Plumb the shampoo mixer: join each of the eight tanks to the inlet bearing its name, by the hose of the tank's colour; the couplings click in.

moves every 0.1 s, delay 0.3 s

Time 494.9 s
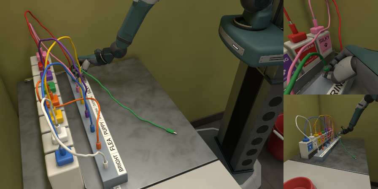C540 R425664477444564447430499572002t517535624i516558626m507545562e522560486

hold
hold
Rt501513496i502486495
Rt501500500i500500501
Rt500498500i500502500
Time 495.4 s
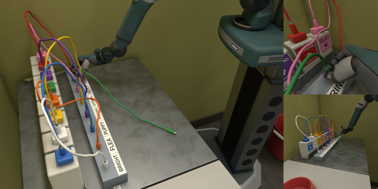C540 R425664477445565447430500572002t516534624i516558626m507545562e522558486

Rt500496500i500504500
Rt499495500i499506499m500500502
Rt499495500i499507499m500499507
Ri500504500m500499505
Rt499500500i500501500m500499508
R500498499498501502500
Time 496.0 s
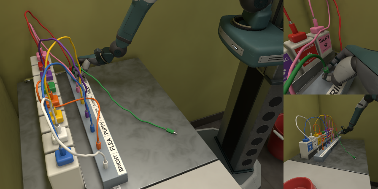C540 R425664477445565447430500572010t516529624i515563626m507545563e522558486

R500493499494503507500m500500505
R500490498491505510500t500501500
R500488498490505511500m499500502
R500491498492503509500
R500495499496502505500
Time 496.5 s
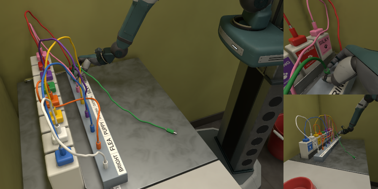C540 R425662477440559445432500574011t515528624i515565626m507543573e522559486

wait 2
R500500500500500500500
R499500499t500505500i500494500
R498501499
R498502499i500494500
Rt500504500i501494500
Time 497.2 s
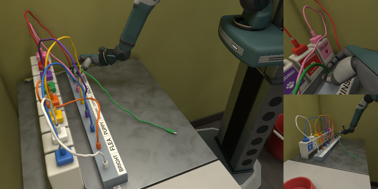C540 R424659476433547443435500576011t515528624i515565626m506543574e522560485

Rt500504500i501494500
Rt500504500i501494500
Rt500505500i501494499
Rt500505500i501494499
Rt499499500i500495499
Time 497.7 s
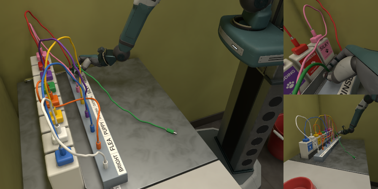C540 R424659476433547443435500576001t516534624i516557626m506543574e522560485

R502501501i500495499
R503503501t500507498
R502504500t501515496i502490496m501500497
R501504500500500500500t501520493i503485493
Rt501523491i503481491m500500497
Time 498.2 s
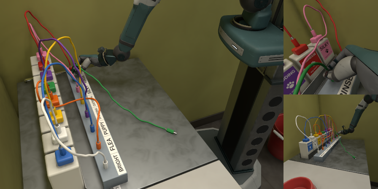C540 R424659476433547443435500576000t516535625i517551626m506543574e522560485

Rt501524490i504479490m500500497
Rt502525489i505477489m500500497
Rt502526489i504476488m500500497
Rm500500497
Rm500500497
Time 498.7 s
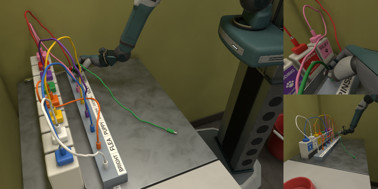C540 R424660476433547443435500576000t517539624i518549625m506543571e522561485

Rm500500497
Rm500500497
hold
Rm500501498
R500505500
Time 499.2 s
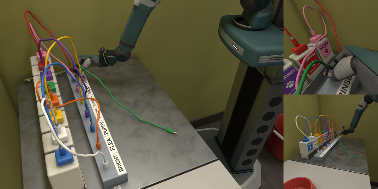C540 R424659476432547443435500576000t516539624i517549625m506543566e522561485

R499507499
R499509499t502527488m500501499
R500511499
R500513500
R501516500
R501519500
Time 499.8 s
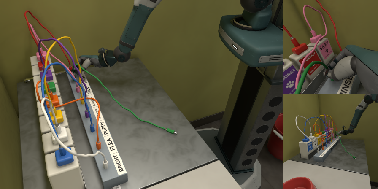C540 R424660476432546443435500576000t517538625i517549625m506545563e522562485

R501522500
R501522500
R503524500
R503524500
R504521500
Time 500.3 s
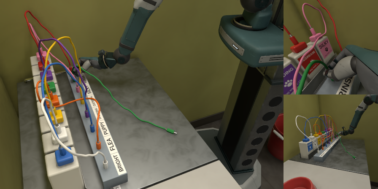C540 R423662476432545443435499576000t517538625i517548625m506545562e521565485

R505508500t497525489
R505495500
R505493500
hold
R503496500t498524489
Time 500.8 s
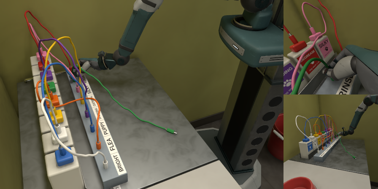C540 R423663476432545443435499576000t521541624i517548625m506545562e521565485

Ri505475487
hold
hold
hold
hold
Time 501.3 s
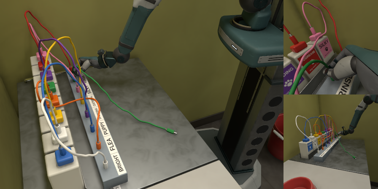C540 R423662476433547443435500576000t520541624i517550625m506545562e522563485

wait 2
R502496501t499523490i505477488m500500501
R502495501t497511495i502489495m500499504
R502494501t496494499i499508499m500500507
R503493502t496485500i499517500m500499509
R508493506500501500500t497483501i498520501m500500506
R514494510t498486501m500500502
R524495511502501499500t499495500i499505500m500500502
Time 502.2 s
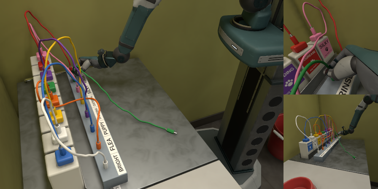C540 R423661476433547443435500576000t518541623i517550625m506544566e522562485

R533493509505500498500
R541492499510496497500t501501500i500498500
R545492487514492495500i500499500m500500501
R544493479515489494500
R541494475515488495500t500501500m500500501
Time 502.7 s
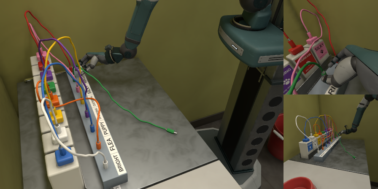C540 R433658480433550445436499577016t515525624i515568625m506544573e523554487

R539495474515487495500
R538496473515487495500
R538495474515486495500
R537495474515486496500
R536495474514486496500
